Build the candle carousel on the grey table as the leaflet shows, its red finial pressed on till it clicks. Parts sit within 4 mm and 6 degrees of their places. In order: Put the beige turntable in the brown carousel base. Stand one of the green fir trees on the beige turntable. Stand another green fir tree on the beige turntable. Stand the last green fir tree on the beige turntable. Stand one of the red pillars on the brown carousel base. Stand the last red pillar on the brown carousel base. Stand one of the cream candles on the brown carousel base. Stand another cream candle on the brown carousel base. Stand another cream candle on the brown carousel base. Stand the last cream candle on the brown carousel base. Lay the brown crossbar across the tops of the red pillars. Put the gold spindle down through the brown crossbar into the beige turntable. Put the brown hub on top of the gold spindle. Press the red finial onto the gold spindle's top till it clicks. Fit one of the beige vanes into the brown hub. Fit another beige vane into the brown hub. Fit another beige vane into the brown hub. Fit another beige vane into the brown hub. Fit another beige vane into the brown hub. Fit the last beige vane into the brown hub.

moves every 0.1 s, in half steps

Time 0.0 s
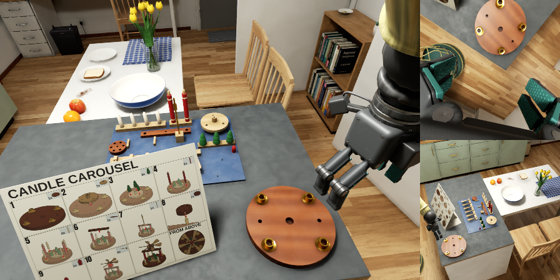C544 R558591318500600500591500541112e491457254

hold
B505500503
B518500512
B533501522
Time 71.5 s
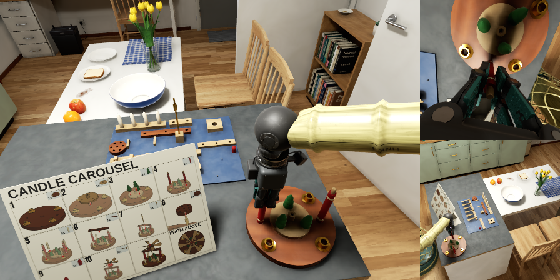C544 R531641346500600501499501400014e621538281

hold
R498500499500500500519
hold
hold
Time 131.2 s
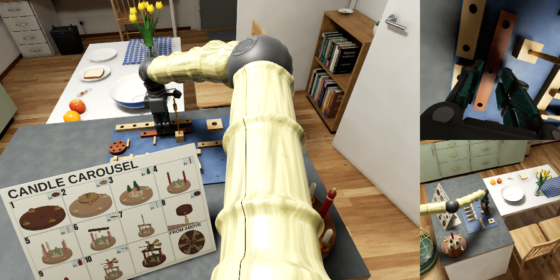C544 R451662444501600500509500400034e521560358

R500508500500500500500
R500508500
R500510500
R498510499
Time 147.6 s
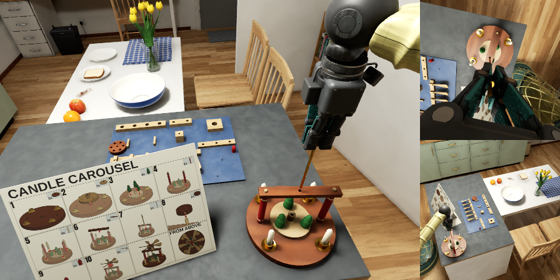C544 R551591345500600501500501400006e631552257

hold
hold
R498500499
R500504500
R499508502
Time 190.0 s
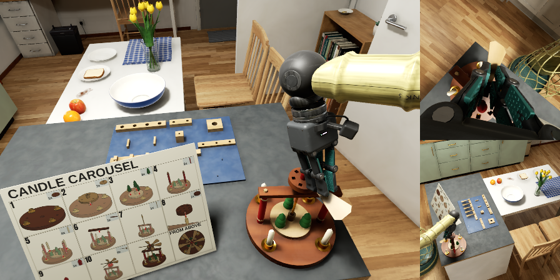C544 R556615337524589461413502450011e621533275

hold
hold
R498498499501500498500
hold
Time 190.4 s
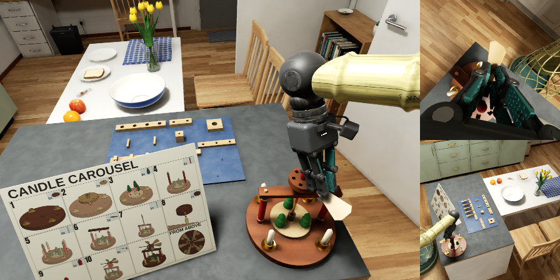C544 R556615337525589461413502450011e621533275

R498498499500500500508
hold
R500500500
hold
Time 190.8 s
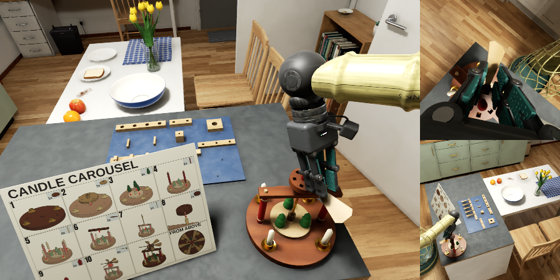C544 R556615337525589461413502450019e621533275

hold
hold
R498474499
R493452502
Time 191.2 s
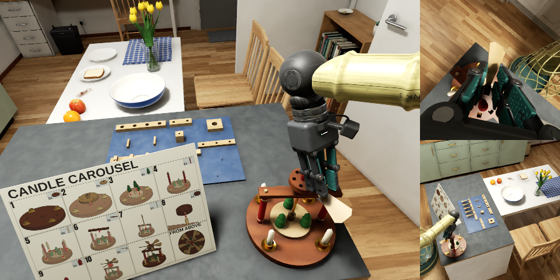C544 R556613337525589461413502450019e621532274

R477444515500502500500
R459448530500504500506
R437468550500508500500
R421492562498512499500
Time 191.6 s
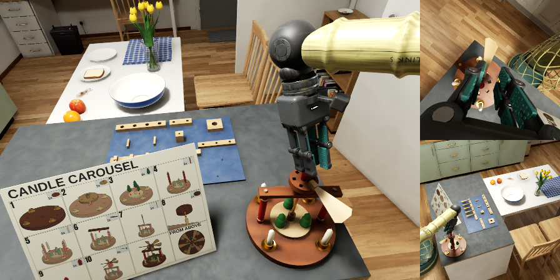C544 R548602343523589460412502453025e615522282

R416512569500512500500e425458596
R416524569500512500500e428474593
R418532565501510502500
R419536563501510502500
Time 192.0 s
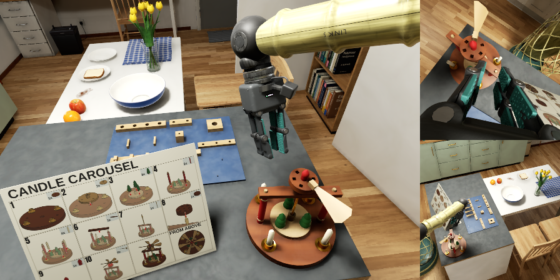C544 R530607358520588458408502461025e598515302

R419540563502512501500
R419544563502512501500
R421546562501510502500
R423548562501510502500
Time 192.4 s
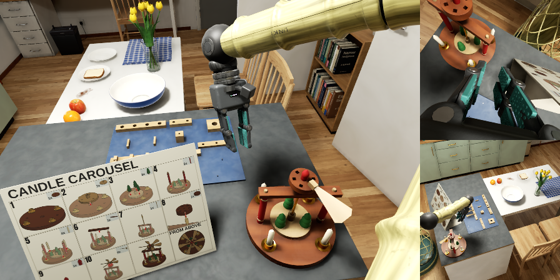C544 R512616372516588456405502468025e581515320

R424550560502512501500
R424552560502512501500
R424554560504510501500
R426556561504510501500
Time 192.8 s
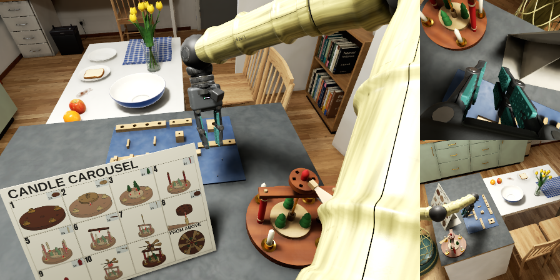C544 R496627386513589455403502476025e564521335

R426558559501510502500
R429560558501510502500
R429562558502510501500
R431564556502510501500
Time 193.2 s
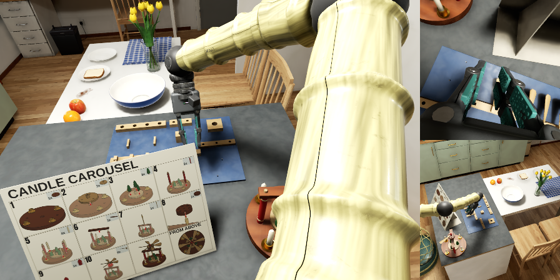C544 R480639399509589454401501483025e547532347

R439564550502508501500
R450560540504506501500
R468550527504506501500
R484536514
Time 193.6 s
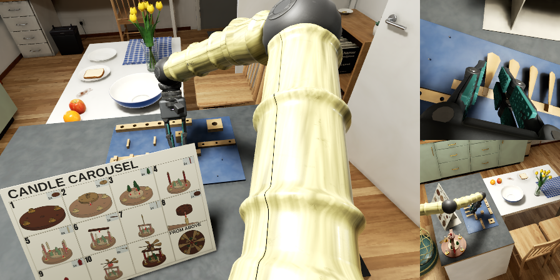C544 R469652408506589455401500488025e534544353

R494520507
hold
hold
hold
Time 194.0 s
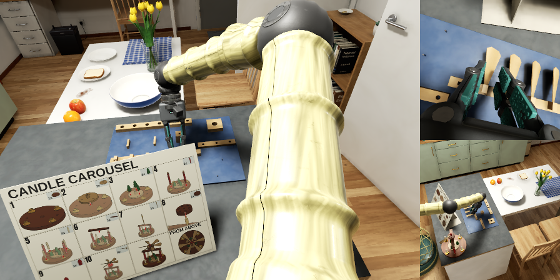C544 R468654409505589455401500489025e533546354

R500518500
R500534500
R501536498
R501528498
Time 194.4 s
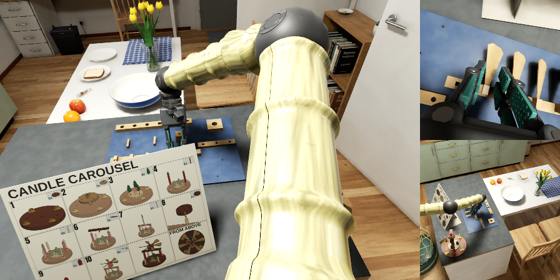C544 R468660409505589455401500489025e532549355

R501514498
hold
R498500499
R498500499500500500484
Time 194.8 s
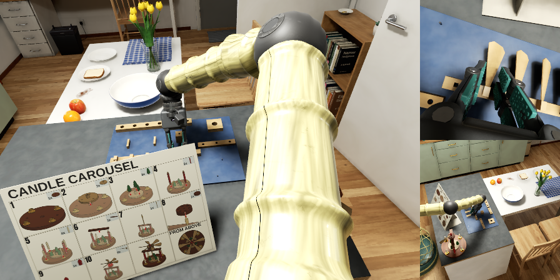C544 R468662408505589455401500489025e532550355

R500500500
hold
hold
hold
R500500500500500500497
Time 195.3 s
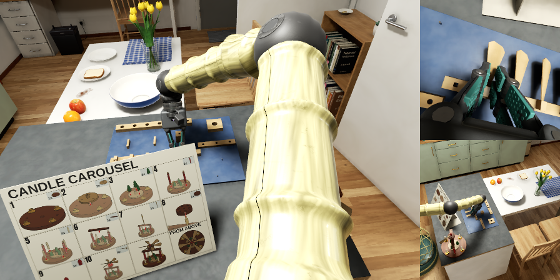C544 R468662409505589455401500489011e532550355

hold
hold
R500480500
R501458498
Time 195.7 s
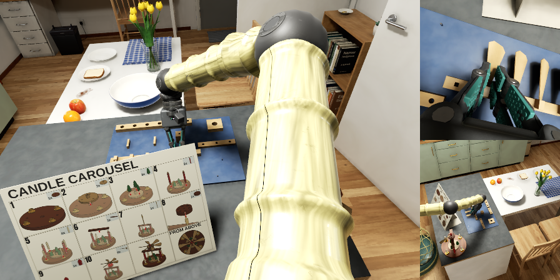C544 R468659409505589455401500489011e532549355

R508434492500488500500
R521424485500474500500
R535424478500456500500
R548434469498442499500
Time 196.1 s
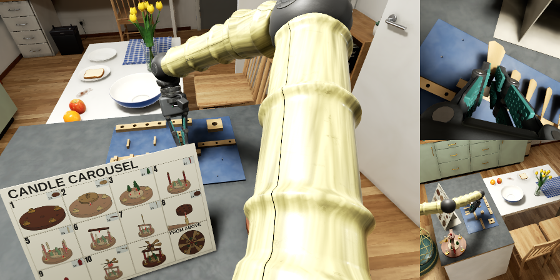C544 R474644405516589458406500465011e537539351

R551442464498436499500
R551448464498434499500
R552452466498434499500
R552456466499436498500
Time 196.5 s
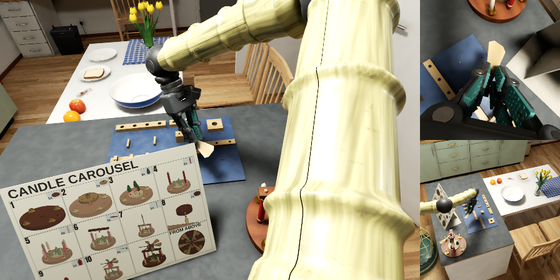C544 R485633397534589470434500425011e545527346

R552458466499436498500
R550460466496434499500
R550462466498434499500
R550464466499436498500
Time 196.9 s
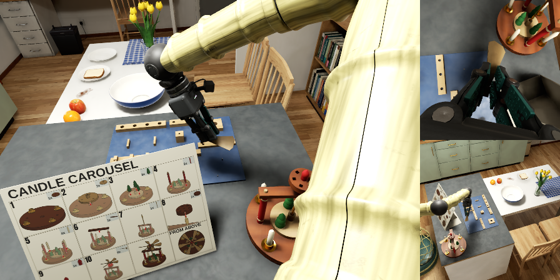C544 R497624390545589490479500402011e556517337

R550464466499436498500
R548468467499438498500
R548468467498436499500
R548470467498436499500
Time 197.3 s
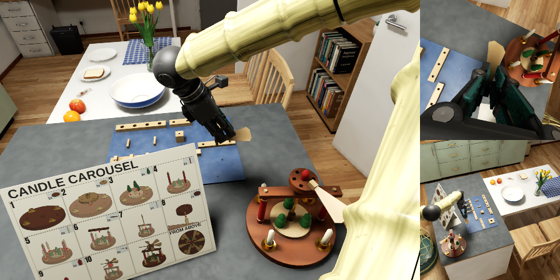C544 R506618383547588510521500402011e571510325

R548470467500438500500
R549472465501438498500
R546472467501436498500
R546474467500436500500e604528404
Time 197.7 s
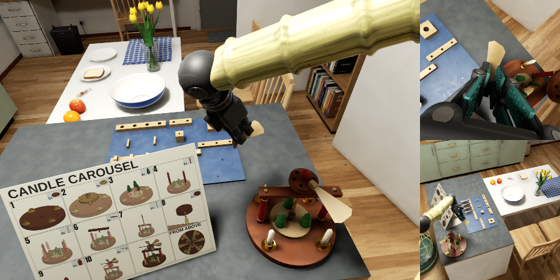C544 R518611375536587534569500428011e591509307

R547476465500436500500e611544393
R549478465500438500500e606558388
R544480468500440500500e601572386
R539482471501444498500e591586392
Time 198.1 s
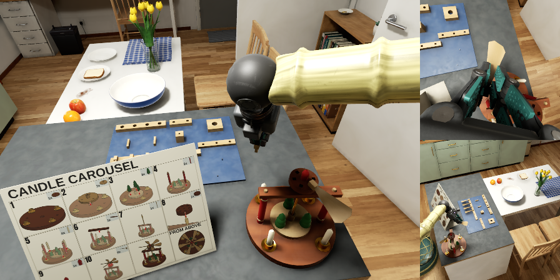C544 R528606368517587547594500467011e614522282

R536484472501448498500e577596398
R534488474500450500500e570610399
R534490474500450500500e559620404
R533492476500452500500
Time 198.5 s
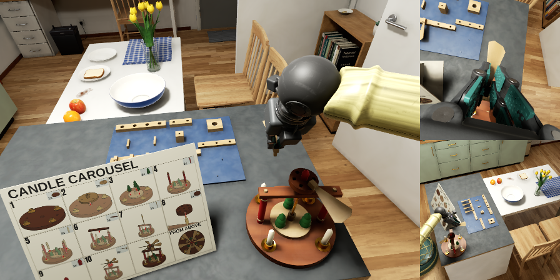C544 R537603362498587550600499505011e630546260

R531494475500452500500
R529500475502452501500
R531506475502452501500e509626436
R531514477502458499500e503592441
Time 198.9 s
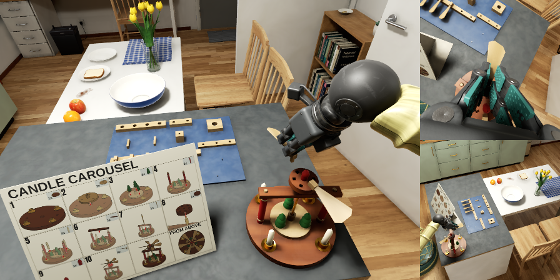C544 R544604356480586547592500539011e634576244

R521522483501472498500
R509522490501484498500
R501512498
R498502499500498500500
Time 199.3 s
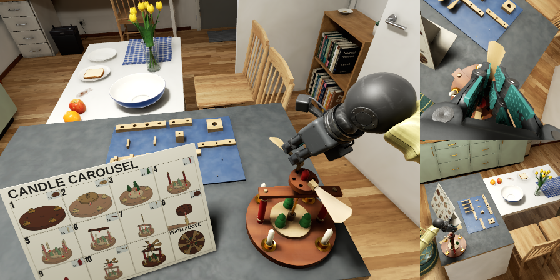C544 R546608354476586545587499549011e634585237

hold
hold
R500502500
R500504500498500501500
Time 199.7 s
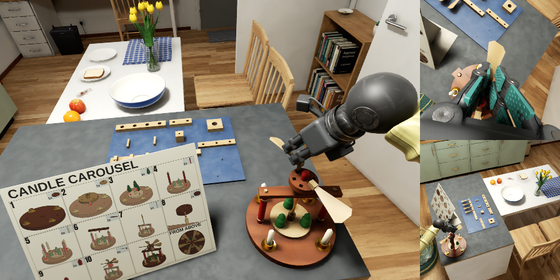C544 R546608354476586545587499549011e634585237

R500506500
R498508499
R498510499
R498510499
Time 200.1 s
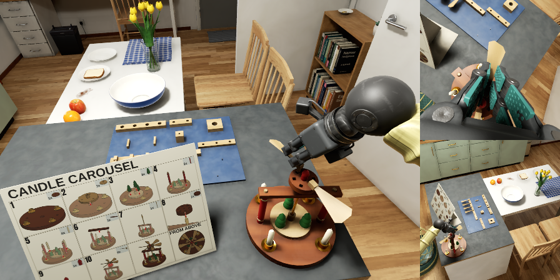C544 R547610354475586544587500549011e634585237

R498510499
R498510499
R498510499
R498510499
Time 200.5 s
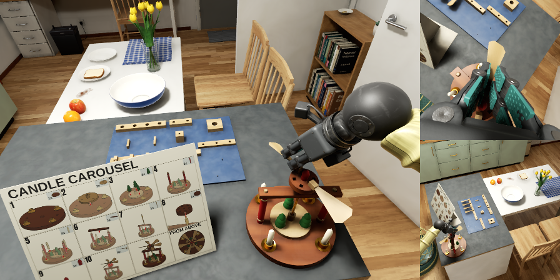C544 R546612354475586544587500549011e634586237

R498510501498498499500
R498510501499498498500
R498508501
hold
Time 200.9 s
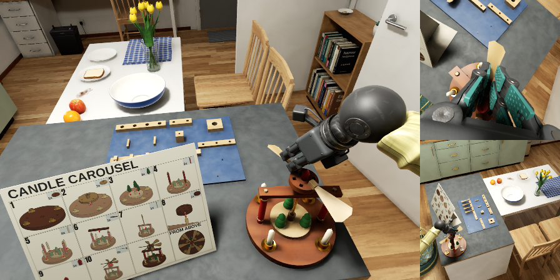C544 R546615355476587543587499550011e634585237

hold
hold
hold
R498498499500500500509
hold
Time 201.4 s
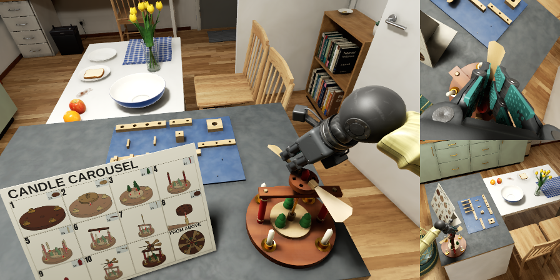C544 R546614355476587543587499550014e634585237

hold
R498500499
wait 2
R498476499
R496452501498504499500
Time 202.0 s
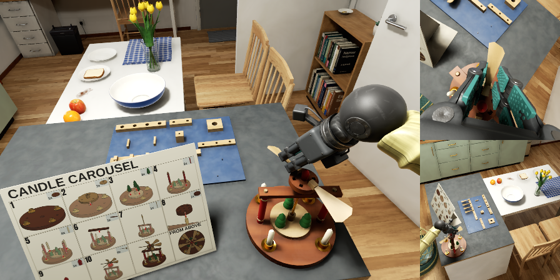C544 R546613355476587543587499550020e634585237

R481444509498520499500
R463448521501538498500
R454468527499550498500
R451486528498554499506
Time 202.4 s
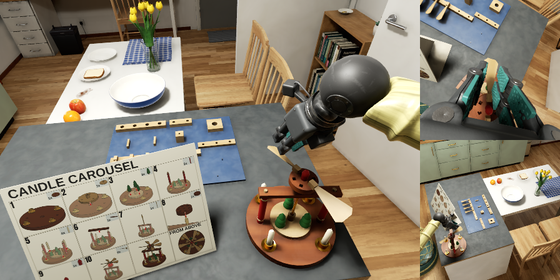C544 R540602358488587547596499527020e634565249

R449498528500556500500e469380595
R451506528500556500500
R451512528500554500500
R453512529500556500500
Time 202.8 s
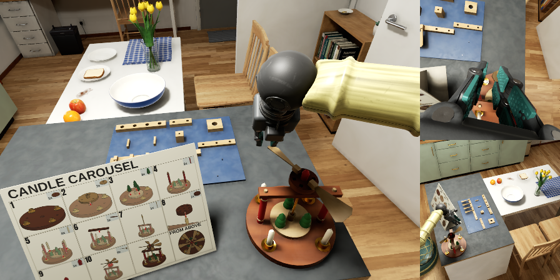C544 R529603365507587548599500486020e624539271

R451514528498558499500
R449516528500558500500e409422617
R447520529500560500500e401436616
R444526531500564500500e393450616
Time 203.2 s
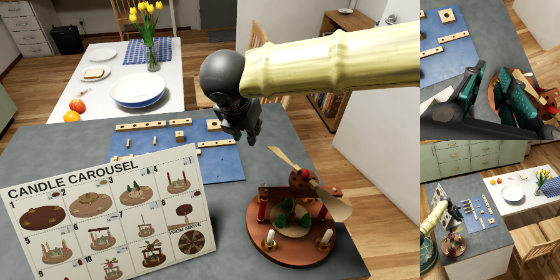C544 R518607371527588540583500444026e605521297

R441526534500566500500e387464613
R439528534500566500500
R440530532500568500500
R440534532500568500500
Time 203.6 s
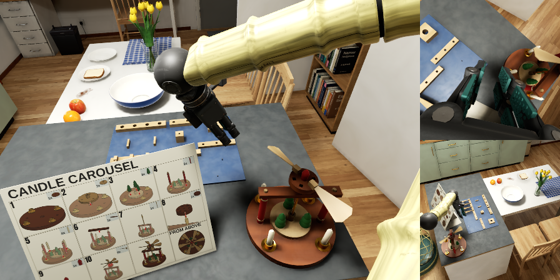C544 R505614379543588521545499411026e580515321

R439534534500568500500
R439536534502566501500e412526568
R437536533502566501500e420534561
R440538532502568501500
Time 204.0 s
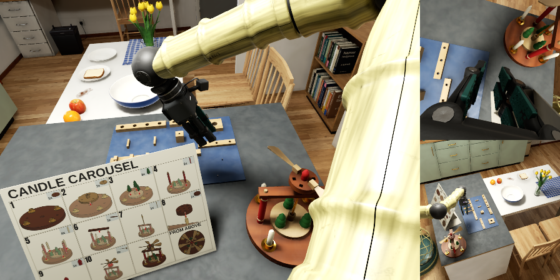C544 R493621386548588500501500400026e560520336

R440538532502568501500
R437542533502566501500
R437544535502566501500
R437546533502566501500
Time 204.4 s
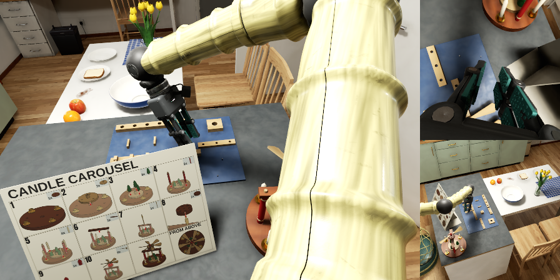C544 R478631394540588475446500416026e544529347

R439546534502566501500
R439548534504566501500
R437550533504566501500
R440554532502564501500
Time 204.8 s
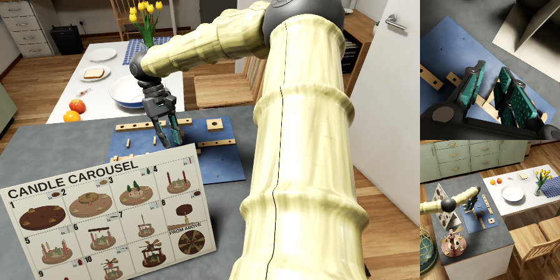C544 R464642401522589459412501453026e533541353

R446554531502558501500
R458550524504546501500
R474540514503530503500
R488526505501514502500
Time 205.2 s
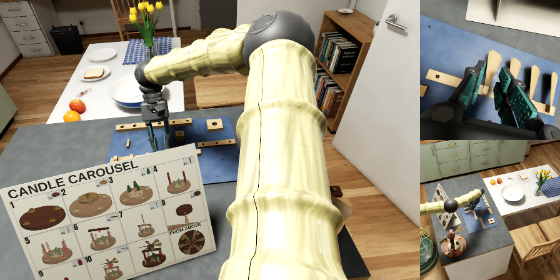C544 R455653407507589455401501487026e528551356

R498512501
hold
R500498500502500501500
hold
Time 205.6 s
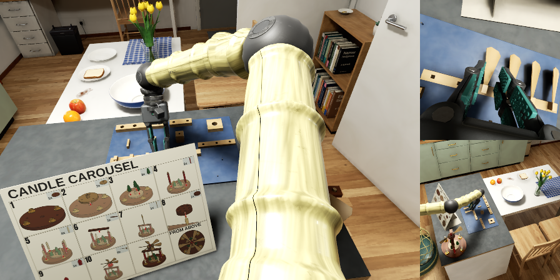C544 R454654407505589455401500489026e528552356

hold
R500518500
R501534498
R501536498
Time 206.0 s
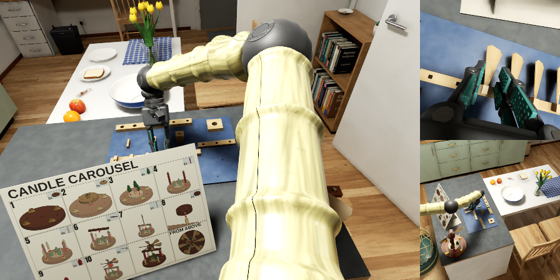C544 R454658407505589455401500489026e527554356

R500528500
R500516500
hold
hold
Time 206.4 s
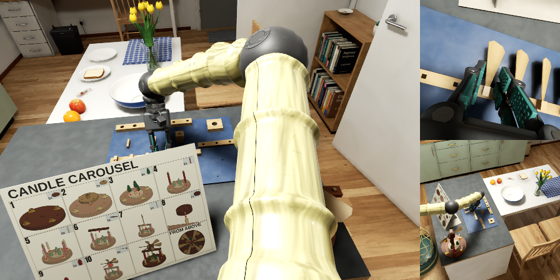C544 R454662407505589455401500489026e526556357

R501498498500502500483
hold
R498500499500500500500
R498500499
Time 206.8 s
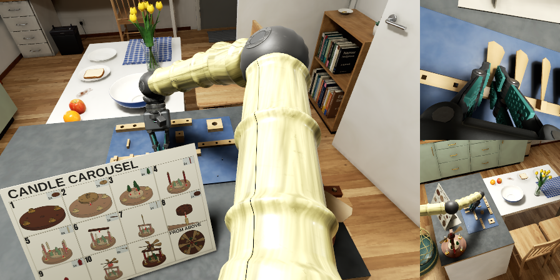C544 R454662407505589455401500489011e527556357

hold
hold
R500500500500500500497
hold
hold
